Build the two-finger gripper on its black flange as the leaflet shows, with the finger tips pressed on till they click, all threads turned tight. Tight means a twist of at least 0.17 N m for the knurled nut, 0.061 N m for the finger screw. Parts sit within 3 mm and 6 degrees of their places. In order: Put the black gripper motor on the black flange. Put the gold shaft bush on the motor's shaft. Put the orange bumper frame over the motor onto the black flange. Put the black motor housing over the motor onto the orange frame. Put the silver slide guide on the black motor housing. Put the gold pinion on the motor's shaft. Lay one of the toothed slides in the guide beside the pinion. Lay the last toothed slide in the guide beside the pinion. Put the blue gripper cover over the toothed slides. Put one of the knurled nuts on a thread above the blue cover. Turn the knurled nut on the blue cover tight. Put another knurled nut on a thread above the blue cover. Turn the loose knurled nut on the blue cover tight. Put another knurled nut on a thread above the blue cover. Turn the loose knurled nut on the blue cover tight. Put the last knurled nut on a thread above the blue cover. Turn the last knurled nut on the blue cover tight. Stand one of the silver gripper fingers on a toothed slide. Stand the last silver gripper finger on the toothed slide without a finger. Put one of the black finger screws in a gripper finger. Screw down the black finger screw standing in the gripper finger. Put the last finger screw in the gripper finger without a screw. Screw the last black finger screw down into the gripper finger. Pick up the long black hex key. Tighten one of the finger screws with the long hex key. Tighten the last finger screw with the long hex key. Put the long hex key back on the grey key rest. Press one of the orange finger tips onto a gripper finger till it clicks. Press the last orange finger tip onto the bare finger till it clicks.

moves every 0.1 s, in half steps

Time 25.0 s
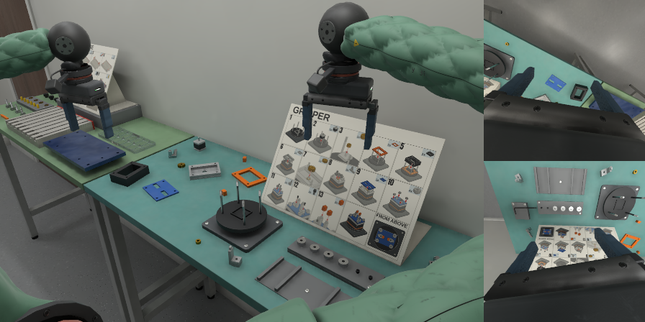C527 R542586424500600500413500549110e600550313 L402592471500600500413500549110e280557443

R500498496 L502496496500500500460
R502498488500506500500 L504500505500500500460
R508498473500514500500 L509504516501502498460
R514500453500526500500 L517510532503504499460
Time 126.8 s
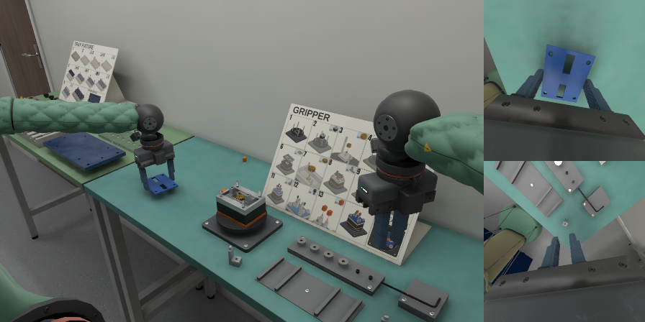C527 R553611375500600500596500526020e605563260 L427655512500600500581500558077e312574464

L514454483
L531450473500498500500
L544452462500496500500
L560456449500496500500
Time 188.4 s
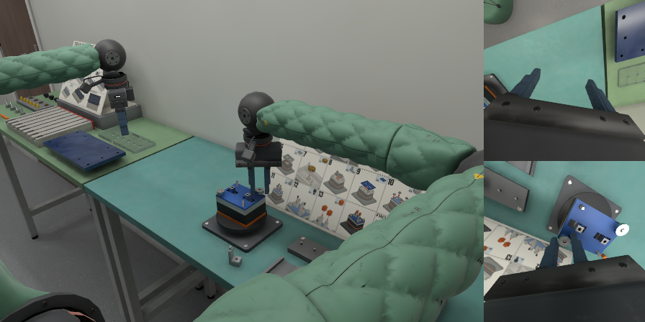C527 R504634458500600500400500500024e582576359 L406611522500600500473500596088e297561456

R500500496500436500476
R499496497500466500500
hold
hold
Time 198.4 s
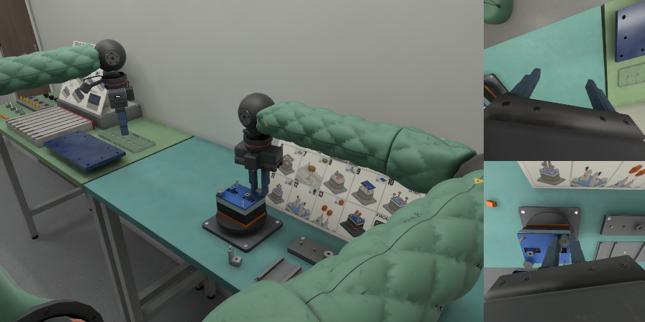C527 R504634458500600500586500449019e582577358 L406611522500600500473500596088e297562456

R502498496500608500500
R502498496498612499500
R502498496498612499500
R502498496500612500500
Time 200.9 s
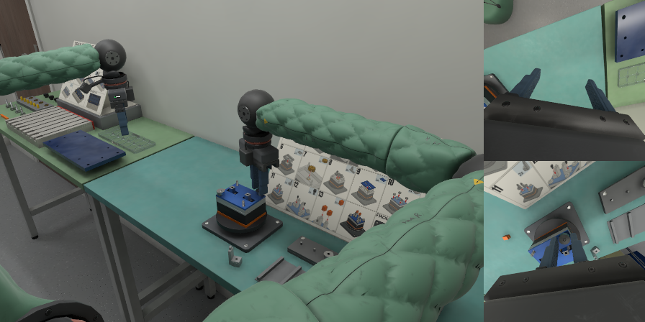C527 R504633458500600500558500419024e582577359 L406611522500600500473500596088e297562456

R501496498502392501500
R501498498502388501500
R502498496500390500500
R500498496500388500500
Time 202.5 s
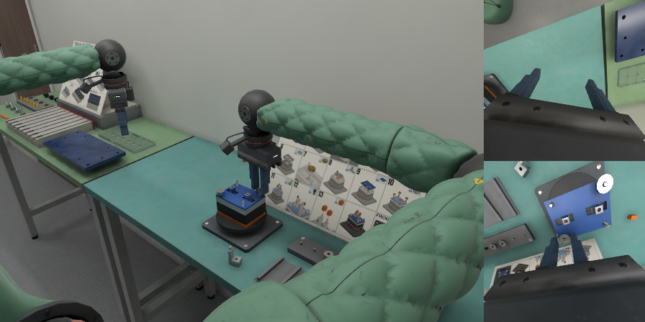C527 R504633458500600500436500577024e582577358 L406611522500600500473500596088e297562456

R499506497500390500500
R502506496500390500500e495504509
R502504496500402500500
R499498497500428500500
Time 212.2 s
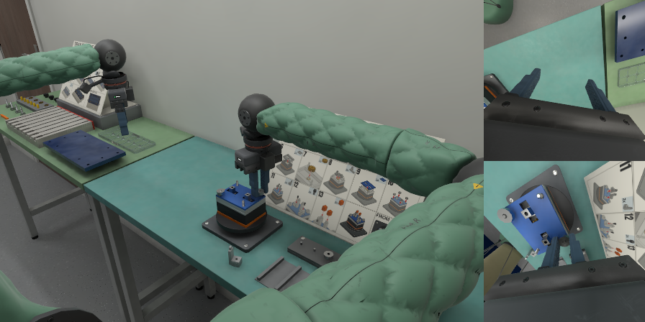C527 R504635459500600500584500555019e582579358 L406611522500600500473500596088e298563456

R502498496500610500500
R502498496500610500500
R502498496500610500500
R502498496500610500500
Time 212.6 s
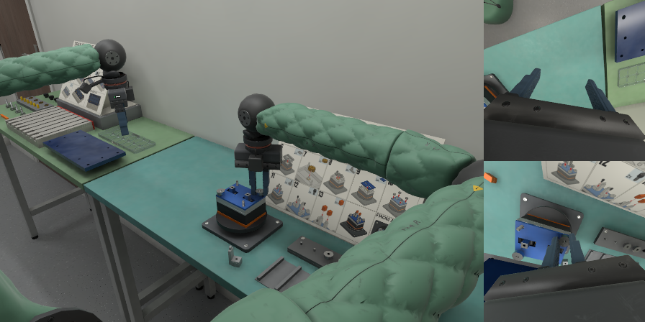C527 R504635459500600500594500465019e582580358 L406611522500600500473500596088e298563456

R502498496500614500500e491504513
R502498496500610500500
R502498496500610500500
R502498496500612500500e491506511 Le516504509
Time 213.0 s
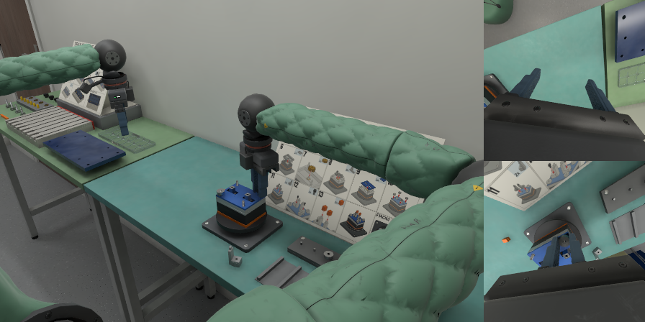C527 R504635458500600500538500408019e582580358 L406611522500600500473500596088e297562456

R502498496500610500500
R502498496500610500500
R502498496500590500500
R502498496500566500500
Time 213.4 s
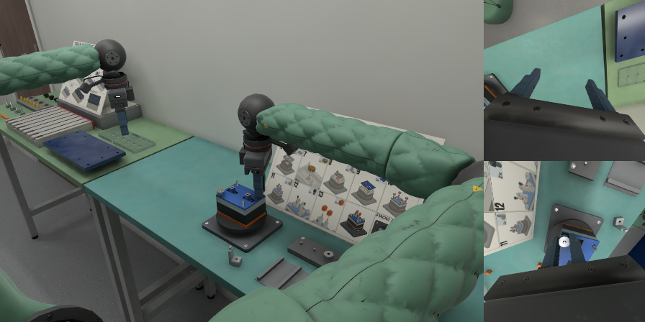C527 R504635458500600500469500405020e582580358 L406611522500600500473500596088e298562456

R501498498500538500500
hold
hold
hold
R499498497500502500510
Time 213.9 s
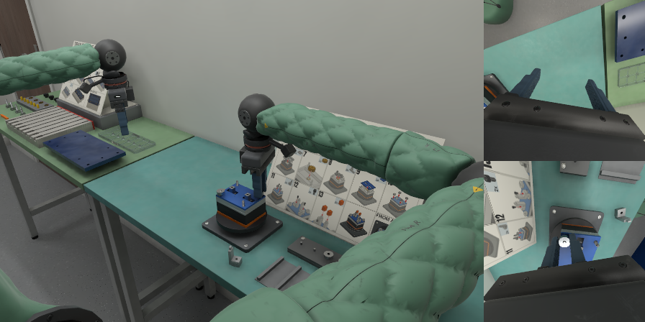C527 R504635458500600500459500409020e582580358 L406611522500600500473500596088e298562456

R499498497500502500504
hold
hold
hold
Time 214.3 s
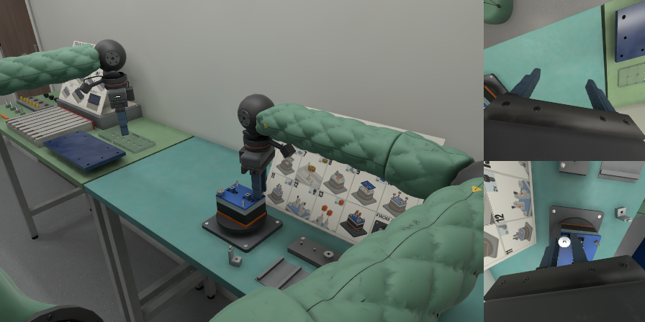C527 R504635458500600500458500409024e582580359 L406611522500600500473500596088e297562456

hold
R502492496
R501484498
R501476498
R499468497e494486511
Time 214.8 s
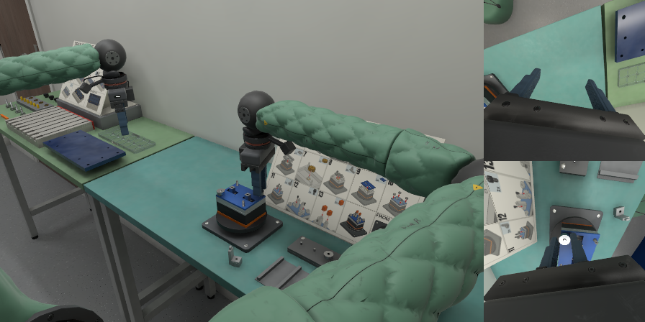C527 R504633459500600500458500409024e582579359 L406611522500600500473500596088e297562456

R504462493500496500500
R509462489500486500500
R515472481500472500510
R523482474500456500500
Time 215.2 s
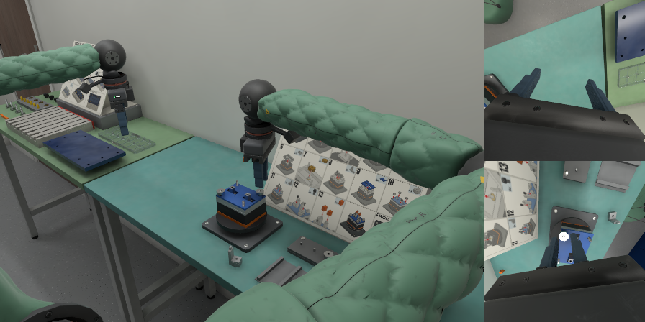C527 R506626457501600500468500405030e583575357 L406611522500600500473500596088e297562456

R531498465500442500500
R539512458499428502500
R545522452499416502500
R547528448500410500500
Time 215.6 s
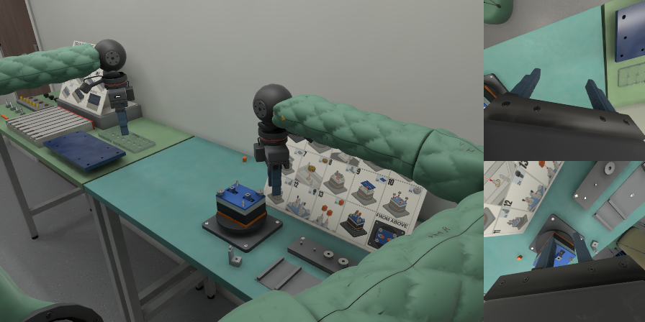C527 R514628449500600500520500402034e590577347 L406611522500600500473500596088e297562456

R547528448502412501500e524520452
R547528448500410500500e527514446 L499496497
R547528448500410500500e522514448
R547528448500410500500 Le517502511
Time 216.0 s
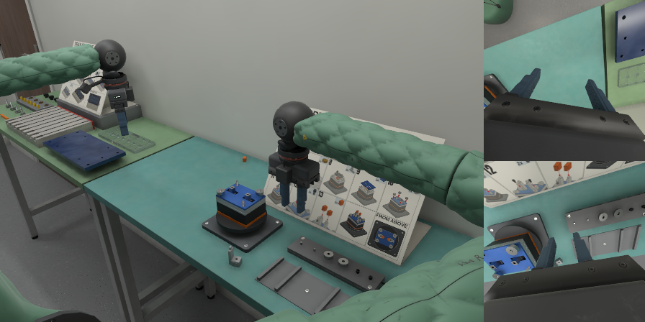C527 R524635438500600500576500435034e596580334 L406611522500600500473500596088e297562456

R550528447500408500500
R547532448500410500500
R546528450500412500500
R540528456500424500500
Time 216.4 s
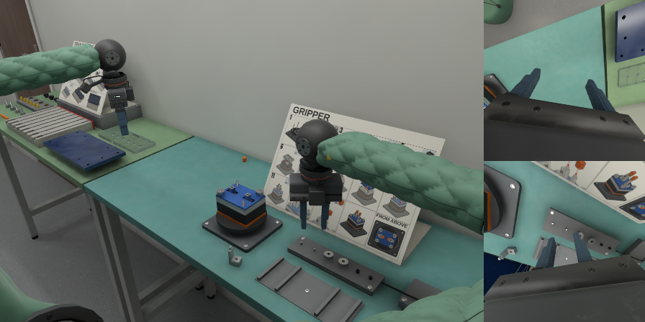C527 R534642428500600500600500497034e601583320 L406611522500600500473500596088e297563456

R535528462500434500500
R528526470500448500500e507508474
R519520478500464500500 Le518502510
R509512487500480500500e501510494
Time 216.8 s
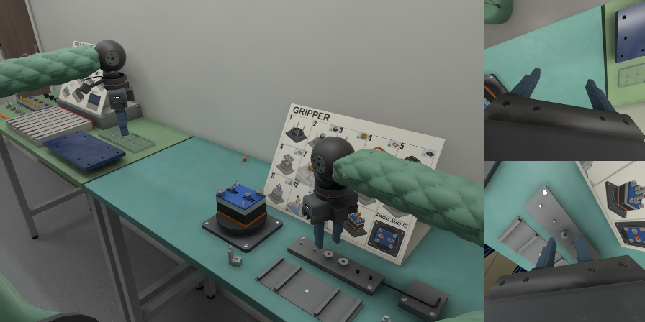C527 R540648421500600500593500536034e603584312 L406611522500600500473500596088e297564456

R504504493500490500500e499512502
Re498512508
hold
hold
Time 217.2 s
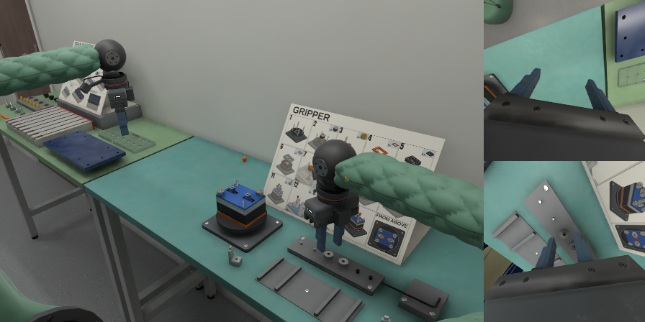C527 R541649421500600500592500540034e603585311 L406611522500600500473500596088e297563456

hold
R502514496e499502511 Le513494509
R502530496500502500500
R502534496
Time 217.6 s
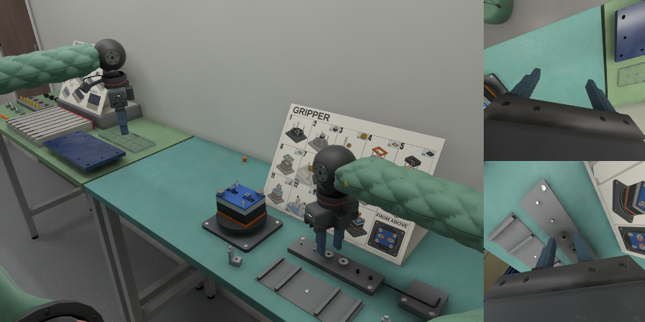C527 R541653421500600500592500540034e603585311 L406611522500600500473500596088e297562456

R499528497
R501514498
hold
hold
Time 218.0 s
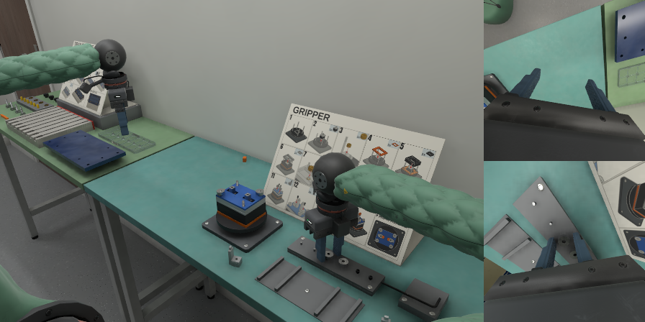C527 R541656421500600500592500539034e603587311 L406611522500600500473500596088e297562456

R499496497502500501466
hold
hold
hold
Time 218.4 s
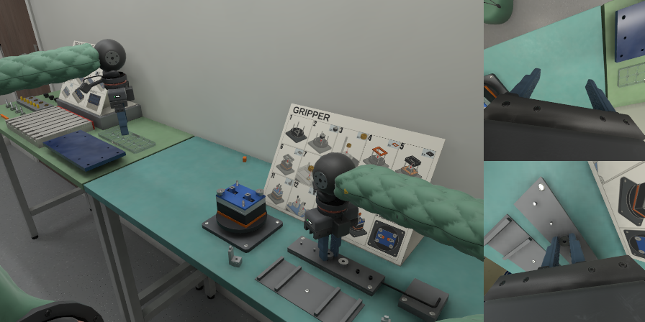C527 R541656421500600500592500539019e603587311 L406611522500600500473500596088e297562456

hold
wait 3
R502488496
R502476496
R499460497
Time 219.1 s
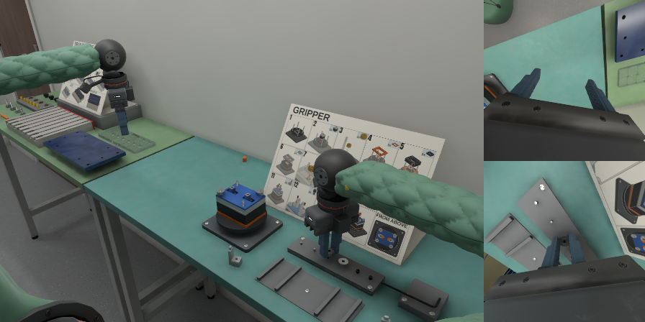C527 R541653421500600500592500539019e603586310 L406611522500600500473500596088e297562456

R498450499
R496442503500496500500
R491436509500488500500
R477438521500476500500
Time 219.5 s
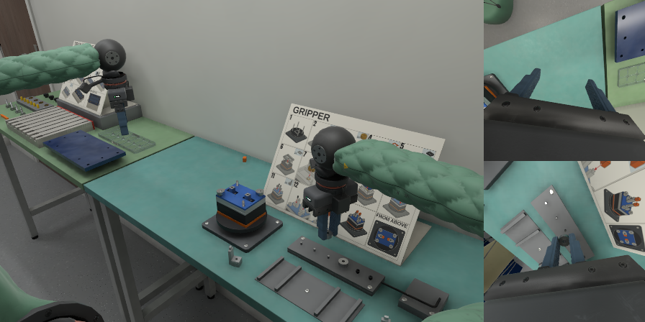C527 R539640422500600501589500545019e603582312 L406611522500600500473500596088e297562456

R464448533500466500500e483476564
R450456550500452500500
R438464562500440500500
R428472572500428500500
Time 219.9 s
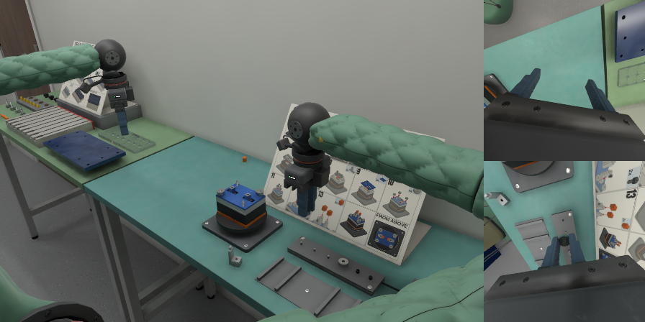C527 R527632434500600500565500576019e599577326 L406611522500600500473500596088e297562456

R422476580500420500500
R418478583502418501500
R418478583502418501500e442494610
R416476582502418501500e435490610
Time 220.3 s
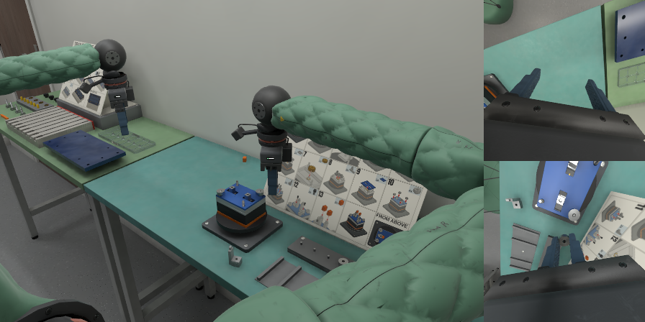C527 R509628453500600499508501600019e588575349 L406611522500600500473500596088e297562456

R420478579503420499500
R429484571503428499500
R438488562500436500500
R451492548500450500500
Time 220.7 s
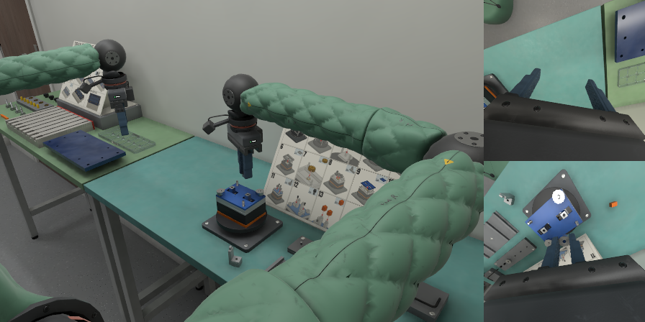C527 R494625468500600499458501591019e575573368 L406611522500600500473500596088e297561456

R462496536502462501500
R480500519502478501500
R492504507502490501500
R497502501
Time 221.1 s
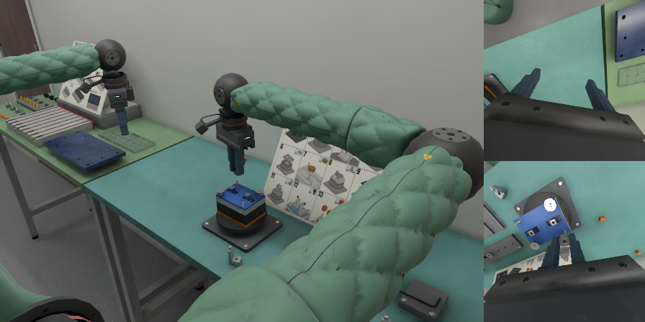C527 R490626472500600500445500584019e570574373 L406611522500600500473500596088e297561456

hold
hold
hold
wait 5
R499506497
